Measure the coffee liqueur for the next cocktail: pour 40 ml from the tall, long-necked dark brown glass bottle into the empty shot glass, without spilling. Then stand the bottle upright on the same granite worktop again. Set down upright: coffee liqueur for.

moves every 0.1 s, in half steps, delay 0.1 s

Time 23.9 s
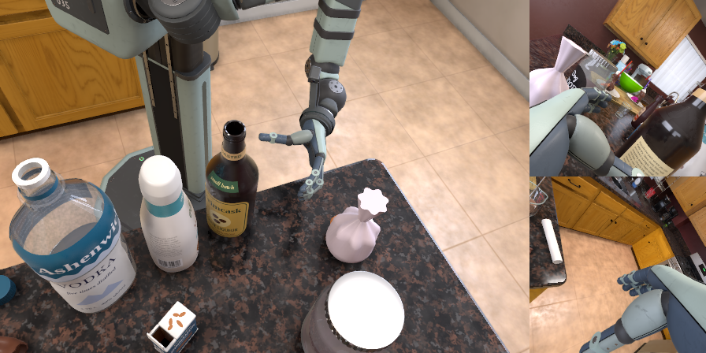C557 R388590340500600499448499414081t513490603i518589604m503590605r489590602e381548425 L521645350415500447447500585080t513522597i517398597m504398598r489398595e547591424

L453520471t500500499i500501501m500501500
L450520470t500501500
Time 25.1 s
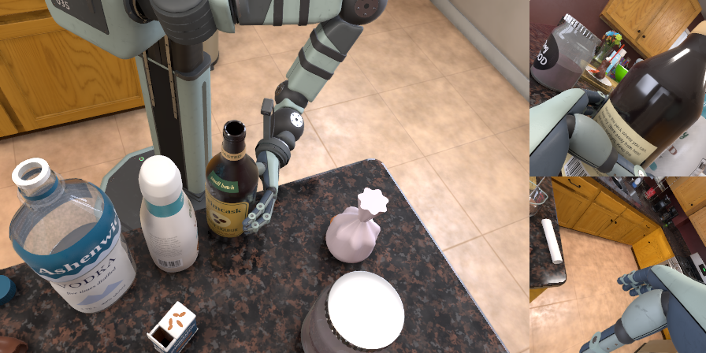C557 R388590340500600499448499414081t513490603i518589604m503590605r489590602e381548425 L502653337415500447447500585080t513517600i517407603m504405603r490404599e552604412

Li500505502m500505502r500506502
Li500505501m500505501r500506501
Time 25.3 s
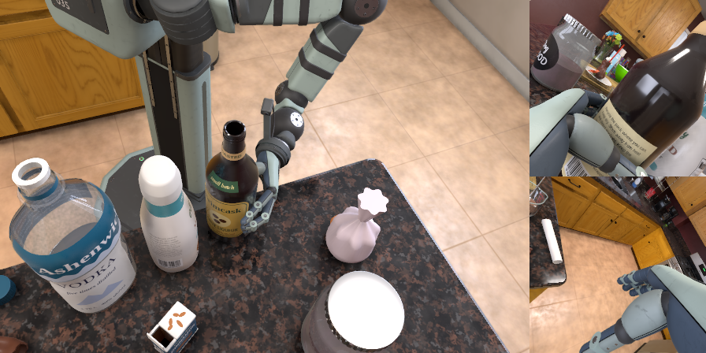C557 R388590340500600499448499414081t513490603i518589604m503590605r489590602e381548425 L502653337415500447447500585080t513519599i517411604m504409604r490408601e552604412

Lt500501499i500499500m500505500r500505500
Lm500505500r500505500
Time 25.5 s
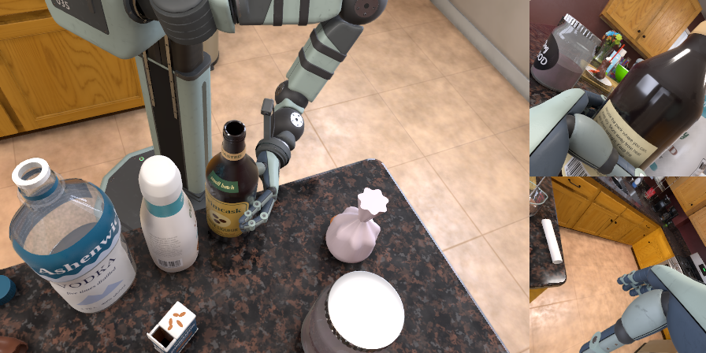C557 R388590339500600499448499414081t513490603i518589604m503590605r489590602e381548425 L502653337415500447447500585080t513520598i517415605m504412605r490412602e552604412

Lm500505500r500505500
Lm500505500r500505500
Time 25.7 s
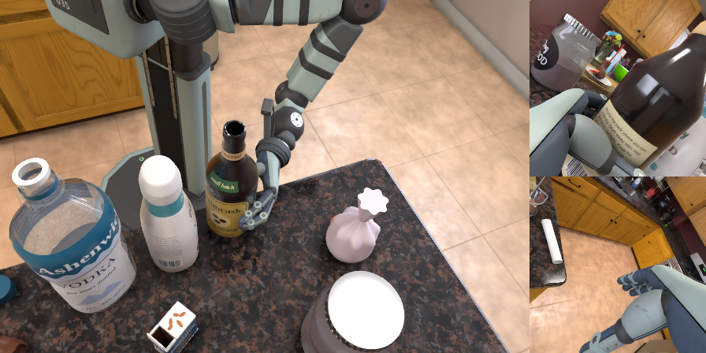C557 R388590339500600499448499414081t513490603i518589604m503590605r489590602e381548425 L502653337415500447447500585080t513521598i517413605m504415605r490415602e552604412

Lm500505500r500505500
Lt500502498m500505500r500505500
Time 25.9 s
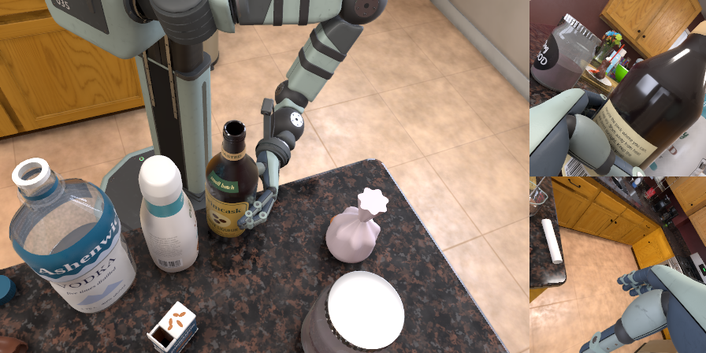C557 R388590340500600499448499414081t513490603i518589604m503590605r489590602e381548425 L502653337415500447447500585080t513522597i517412605m504418605r490418602e552604412

Lt500504497m500505500r499500500
Lt500503498i500502501m499500500r500501500
Lt500490505i500509503m500502500r500502500
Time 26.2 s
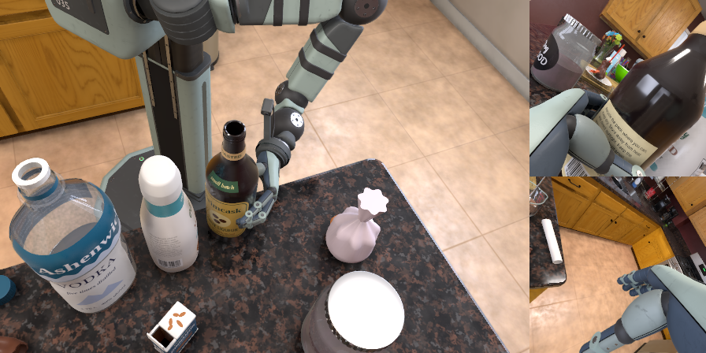C557 R388590339500600499448499414081t513490603i518589604m503590605r489590602e381548425 L502653337415500447447500585080t513525595i517412605m504422605r489420602e552604412

Lt500479509i500517503m500508499r500504500
Lt501471510i500521503m500511499r500506500
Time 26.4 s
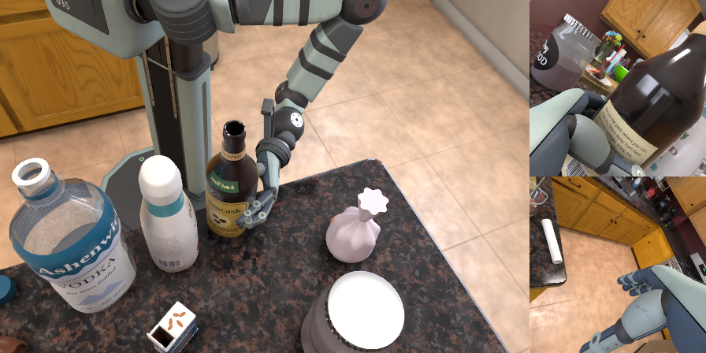C557 R388590339500600499448499414081t513490603i518589604m503590605r489590602e381548425 L502653337415500447447500585080t513521597i517417606m503422605r489421602e552604412

Lm500512499r500508500
Lt501479505i499518501m500514499r500509500
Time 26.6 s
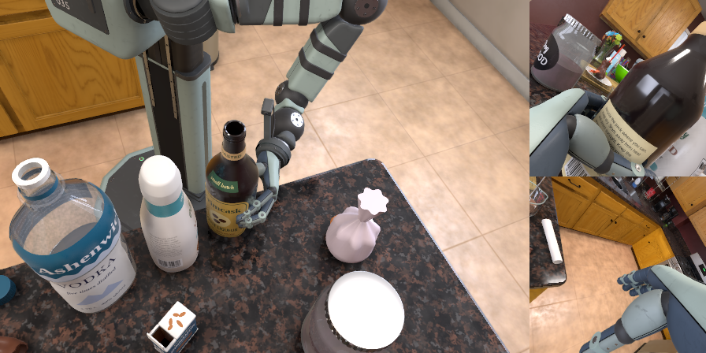C557 R388590340500600499448499414081t513490603i518589604m503590605r489590602e381548425 L502653337415500447447500585079t513513601i518420607m503423605r489421602e552604412

Lt501479504r500509500
Lr500509500
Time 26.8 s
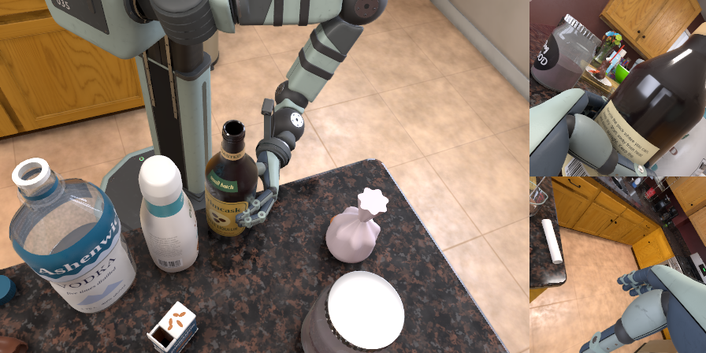C557 R388590339500600499448499414081t513490603i518589604m503590605r489590602e381548425 L502653337415500447447500585077t513513602i517422607m503424606r489423602e552604412

Lt499480503
hold
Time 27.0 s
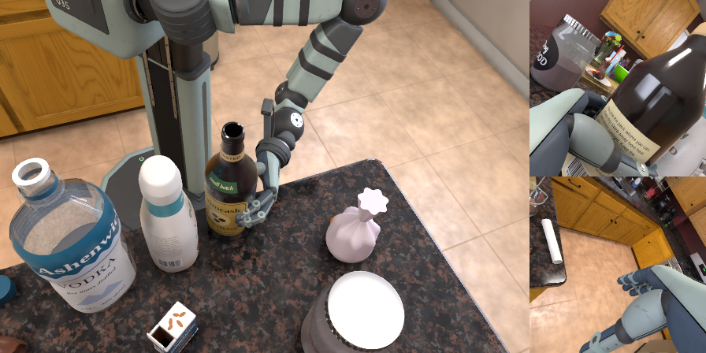C557 R388590340500600499448499414081t513490603i518589604m503590605r489590602e381548425 L502653337415500447447501585076t515512602i517422607m503424606r489424602e552604412

hold
L498490502t497481503i500516501r501507500
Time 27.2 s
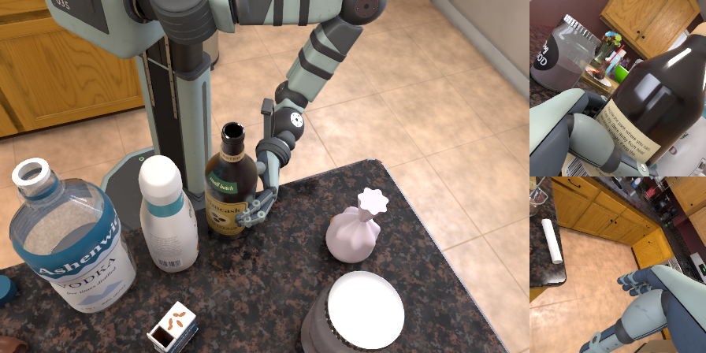C557 R388590340500600499448499414081t513490603i518589604m503590605r489590602e381548425 L502653337415500447447501585076t515512602i517422607m503425606r489424602e552604412

L502478502502500500500
L512462502508500499500t497482503
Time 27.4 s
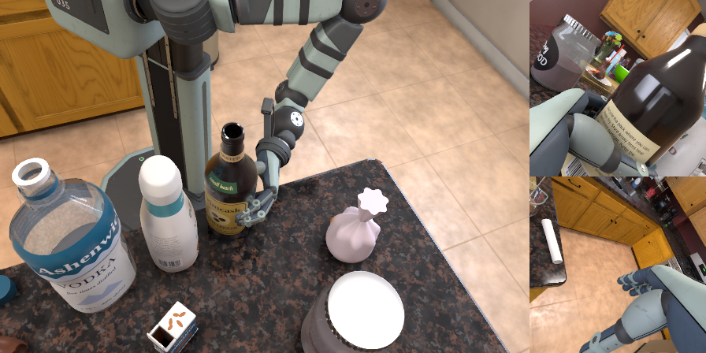C557 R388590339500600499448499414081t513490603i518589604m503590605r489590602e381548425 L502652337415500447447500585076t513512602i517422607m503424606r489424602e552604412

L523450502518500497500
L527452494526502496500t501483503r501509500
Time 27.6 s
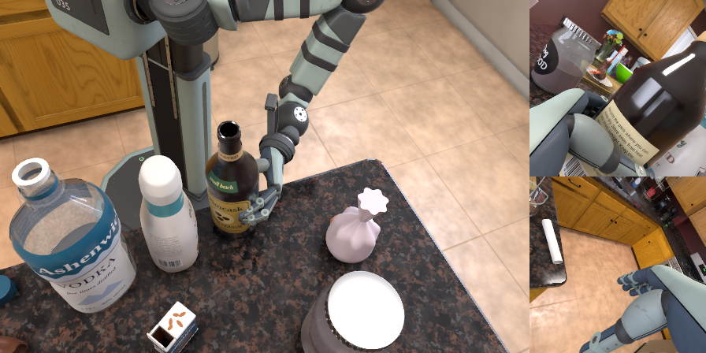C557 R388590339500600499448500414081t513490603i518589604m503590605r489590602e381548425 L503650337415502447447498585076t511512602i517422607m502424606r489423602e551599413

L529464477532502495500
L524476460536502494500
